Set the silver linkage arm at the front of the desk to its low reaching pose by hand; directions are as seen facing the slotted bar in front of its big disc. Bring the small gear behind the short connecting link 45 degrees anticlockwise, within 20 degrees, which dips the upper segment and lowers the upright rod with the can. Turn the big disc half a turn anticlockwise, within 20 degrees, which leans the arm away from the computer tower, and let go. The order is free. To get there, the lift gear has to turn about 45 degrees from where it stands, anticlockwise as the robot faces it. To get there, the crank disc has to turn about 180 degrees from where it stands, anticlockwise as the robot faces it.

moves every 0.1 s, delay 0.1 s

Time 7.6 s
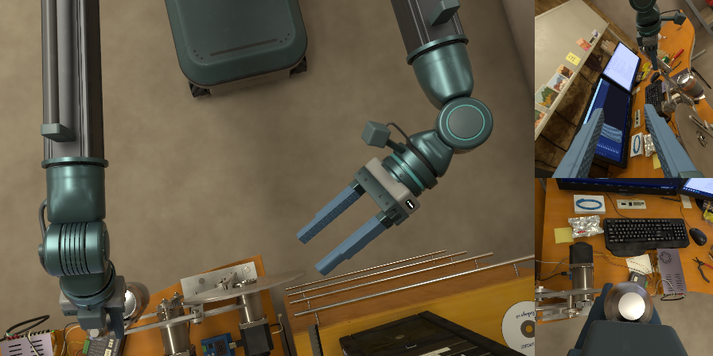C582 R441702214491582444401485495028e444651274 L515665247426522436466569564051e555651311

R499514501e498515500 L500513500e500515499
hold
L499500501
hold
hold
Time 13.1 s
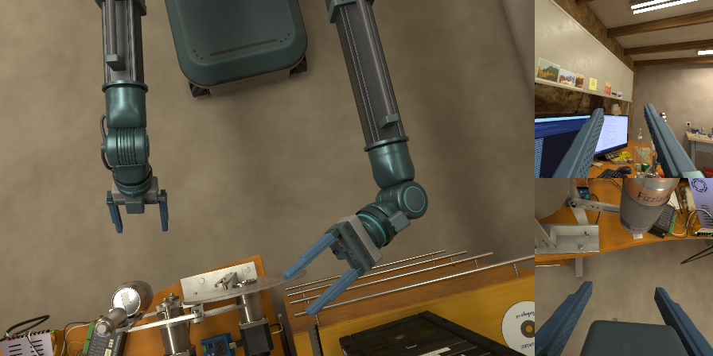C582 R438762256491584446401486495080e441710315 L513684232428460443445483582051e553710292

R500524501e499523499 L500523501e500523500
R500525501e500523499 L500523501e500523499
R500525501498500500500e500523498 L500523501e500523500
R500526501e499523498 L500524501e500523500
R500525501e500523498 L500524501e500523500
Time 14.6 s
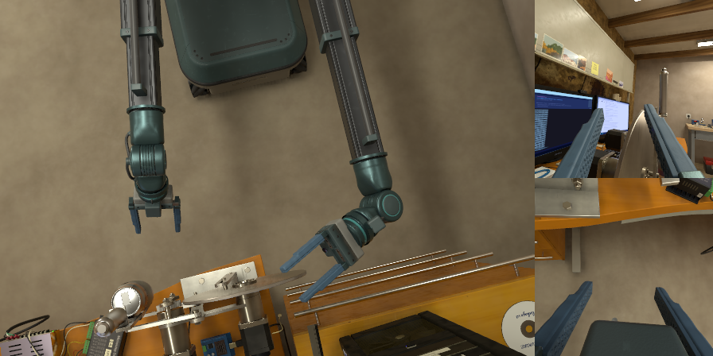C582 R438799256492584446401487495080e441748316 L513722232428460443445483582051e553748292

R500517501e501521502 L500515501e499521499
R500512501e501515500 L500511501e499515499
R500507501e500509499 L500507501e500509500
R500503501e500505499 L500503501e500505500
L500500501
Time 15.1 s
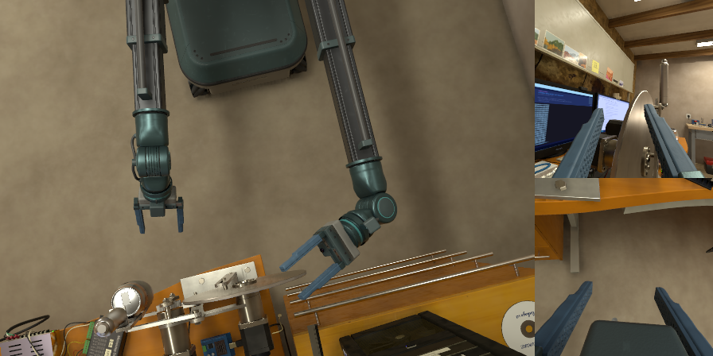C582 R438807256491582444401486495080e441755316 L513729232429458444445483582051e552755292

hold
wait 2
L500498502500500500494
L501497502500500500460
L501497502500500500460
L501498501500500500460
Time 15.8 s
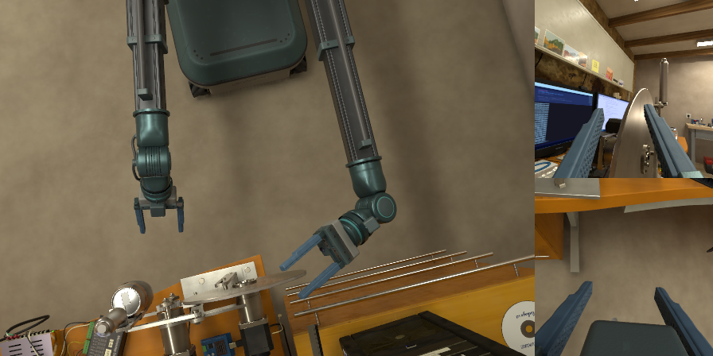C582 R438807256491583444401486495080e441755316 L513729232429458444445483582037e553755292

L500498501500500500470
hold
hold
hold
hold
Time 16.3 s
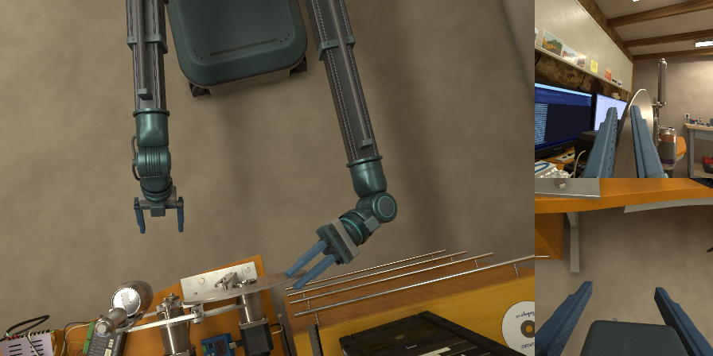C582 R438807256491583444401486495080e441755316 L513729233428458445446484583016e553755292

L502500499501498500500
L507510501502498494500
L511523503504498488500
L511534503505498483500
L506538501506498481500
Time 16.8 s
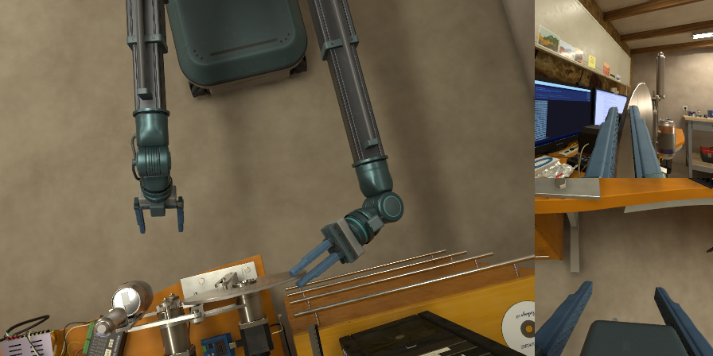C582 R438807256491582444401486495080e441755316 L516735234424467444445488583013e559755293

L500541500506498480500
R500499500 L494543498506498479500
L487543496506498479500
L479544494506498479500
L470540491505498480500
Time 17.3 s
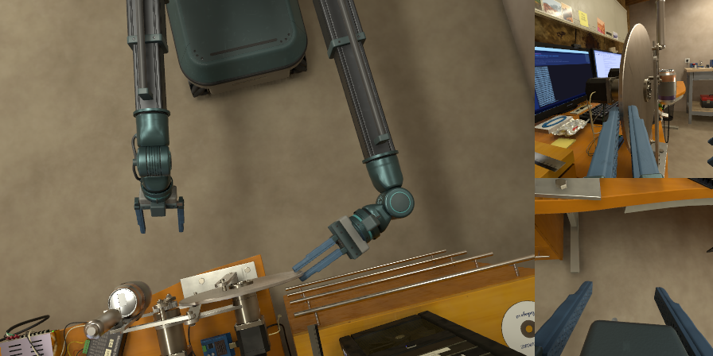C582 R439807256491582444401486495080e441755316 L515754234419498442442499581011e559755294

L463536490504500482500
L460528488503500485500
L463520489502500489523
L475510492501499493500
L487502495
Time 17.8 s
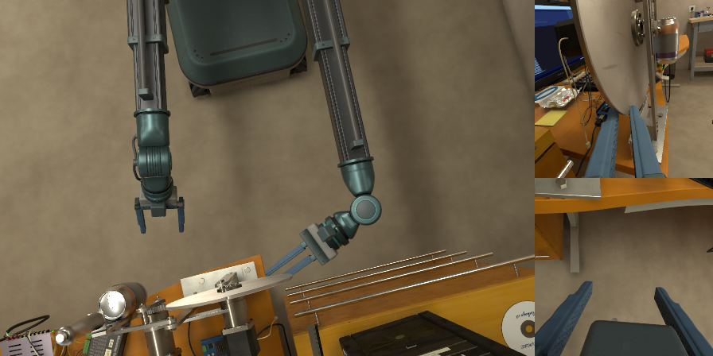C582 R439807256491582444401486495080e441755316 L502769230421521442442507581014e547755291

L494498496499499499500
L495498497
hold
R500498501 L501498502
L500498501500500500500
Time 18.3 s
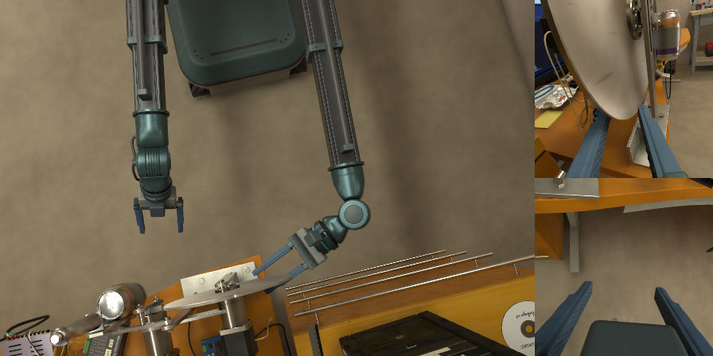C582 R438807256491582444401486495080e441755316 L498770229422523442442509581035e543755290

L500498501
hold
R501498501
hold
L501498501
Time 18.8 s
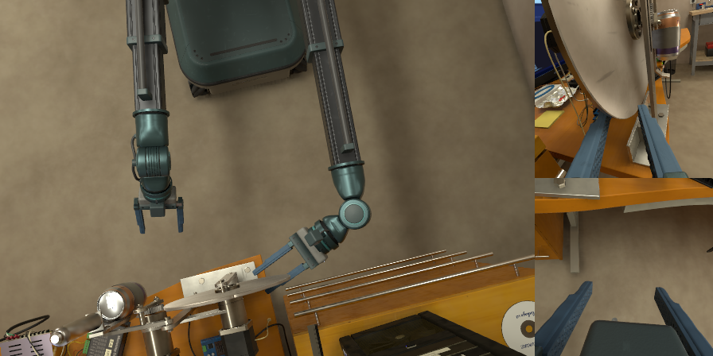C582 R438807256492583444401486495080e441755316 L498770229422523442442509581035e543755290

L501497502
hold
L501497502
hold
hold
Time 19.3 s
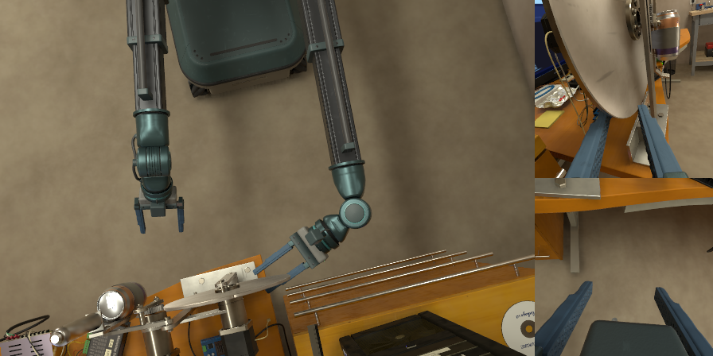C582 R438807256491583444401486495080e441755316 L499770229422522442442509581035e544755290

hold
L514482505498500508509
L527466508496500515500
L529458509495500519500
L519457507495500520500
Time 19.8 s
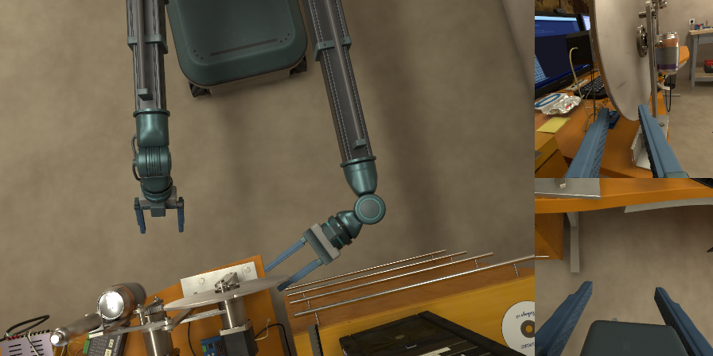C582 R438807256491583444401486495080e441755316 L507760231419507441441503581044e552755293

L512457504495500520500
L508457503495500520500
L502457501495500520500
L497457500495500520500
L493457499495500520500
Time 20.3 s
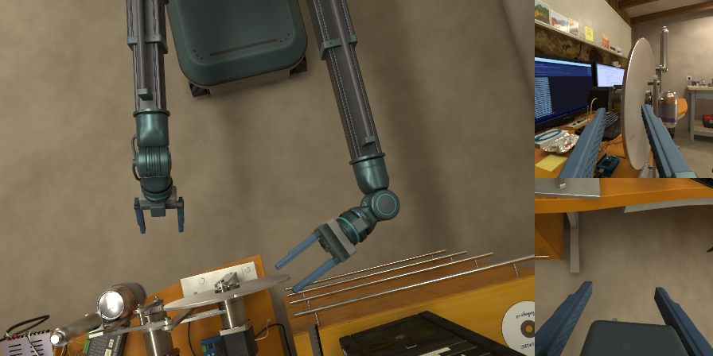C582 R438807256491583444401486495080e441755316 L510739232423474442443489581044e553755293

L491458498495500520500
L486460495495500520500
L483463494495500519500
L488476496497500512500
hold
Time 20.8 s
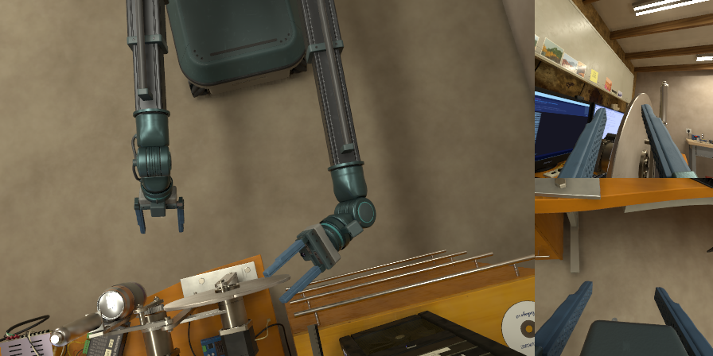C582 R438807256491583444401486495080e441755316 L504723230435448445448479583044e541755289

L500495501
L499496501499500501460
L499497501500500500460
L500498501500500500460
hold
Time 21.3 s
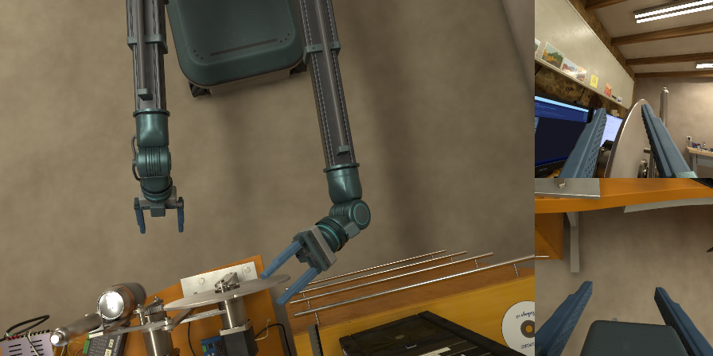C582 R438807256491583444401486495080e441755316 L504722230435447445448478583040e541755289

L500498501500500500460
hold
hold
hold
L499501498501499499500
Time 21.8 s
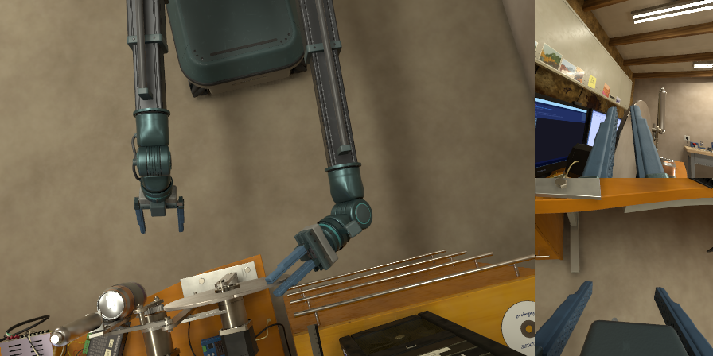C582 R438807256491583444401486495080e441755316 L504722231435446447449480583016e542755289

L502510500503498494500
L505521502504498488500
L503531502505499484500
L500535500506499482500
R500499500 L496537499506498481500
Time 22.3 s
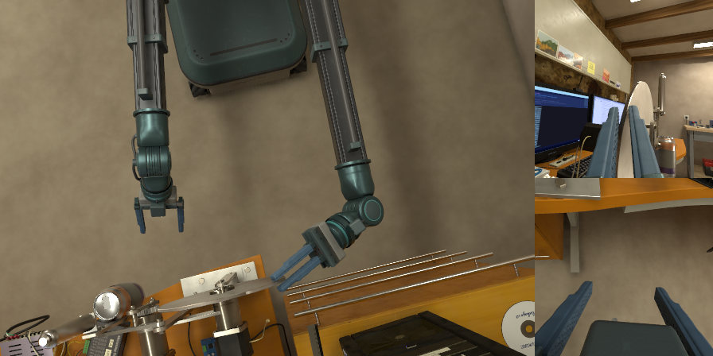C582 R438807256491583444401486495080e441755316 L506732232426462445445486583011e548755291

L493539498505498480500
L489539497506498480500
L486539496506499481500
L482538495505499481500
L479537494504499481500
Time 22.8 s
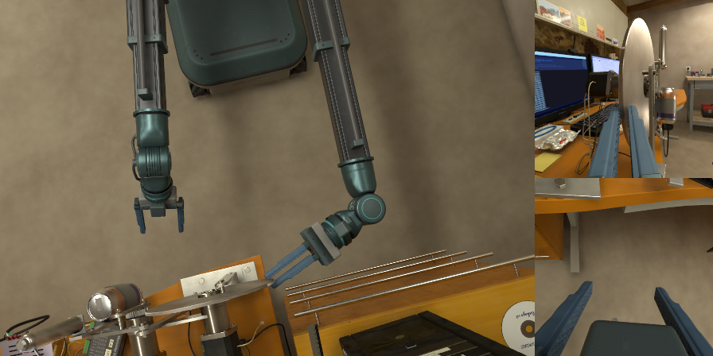C582 R439807256491583444401486495080e441755316 L501751231419492442442496581010e547755291

L476533493503499483500
L475528492503500485525
L482517494
hold
L494501497500499498500
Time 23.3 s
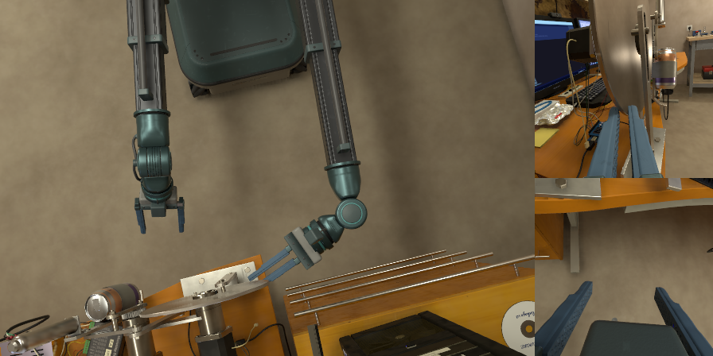C582 R438807256491583444401486495080e441755316 L493762228419510442442504582020e540755289

hold
hold
R501498501 L501497501
hold
hold
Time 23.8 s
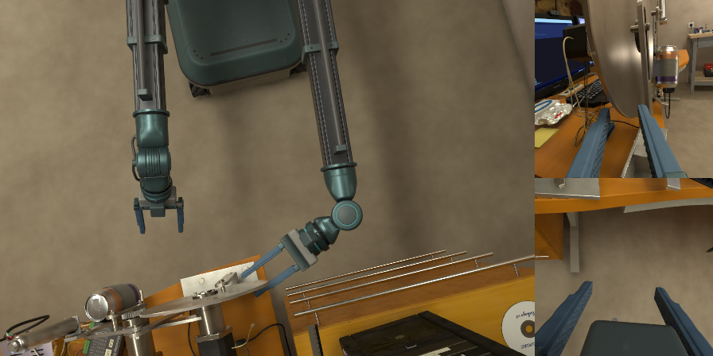C582 R438807256491583444401486495080e441755316 L492763228420511442442504581035e539755289

hold
L500498501
hold
hold
L514491505499500503500
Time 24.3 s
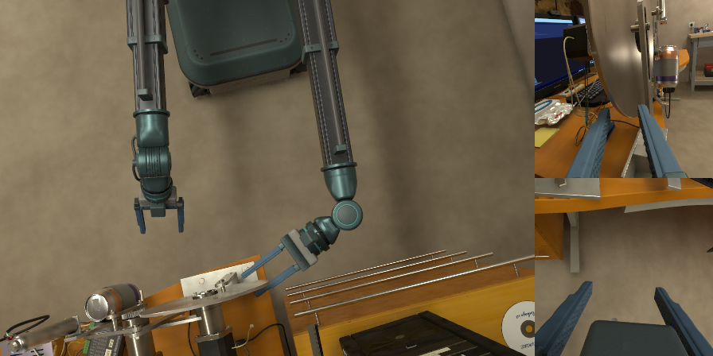C582 R438807256491583444401486495080e441755316 L492763228420511442442504581035e539755289

L527485509498500506518
L535481515498499508500
L533478520498500509540
L529476527497500511540
L525475532497500511535
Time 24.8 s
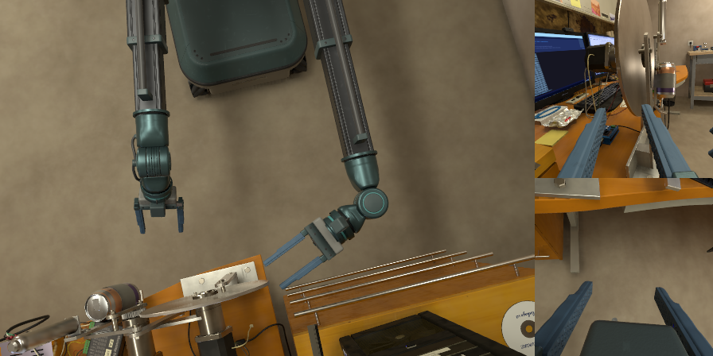C582 R438807256491583444401486495080e441755316 L507754236419498441441499581059e553755297

L517476537497500511500
L510477539498500510500
L503480539498500509500
L500483536498501507500
L499489523498501504500
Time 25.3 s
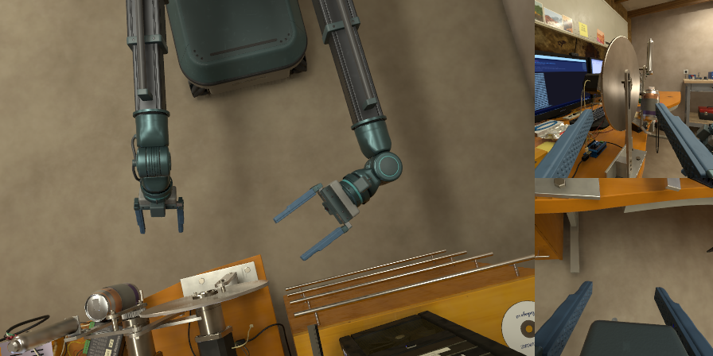C582 R438807256491583444401486495080e441755316 L512745253421484441441493581080e555755313

hold
hold
hold
hold
hold
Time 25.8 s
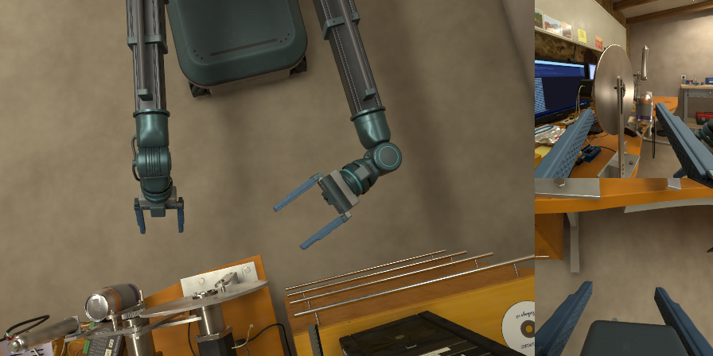C582 R438807256491583444401486495080e441755316 L512744257421481442442492581080e555755318

hold
hold
hold
hold
hold
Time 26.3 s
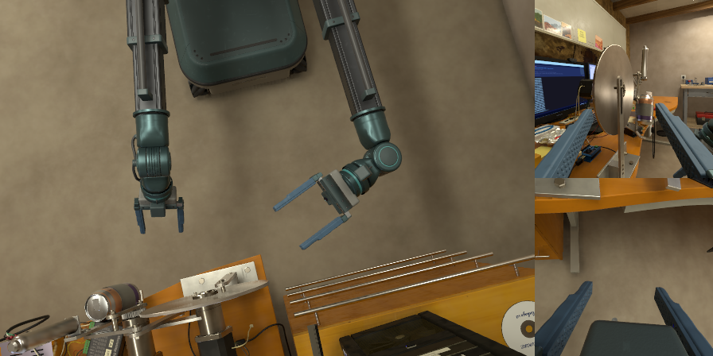C582 R438807256491583444401486495080e441755316 L512744257421481442442493581080e555755318

hold
hold
hold
hold
hold
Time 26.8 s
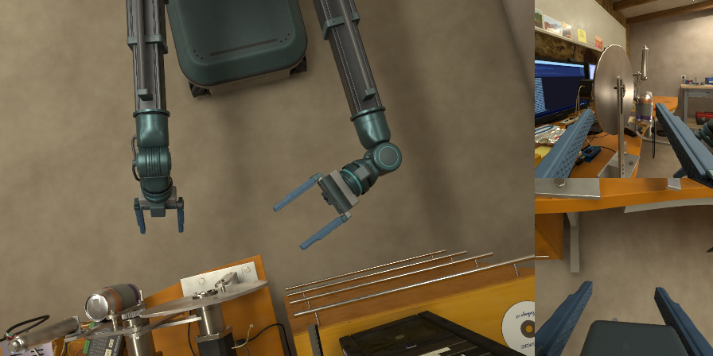C582 R438807256491583444401486495080e441755316 L512744257421481442442493581080e555755318

done
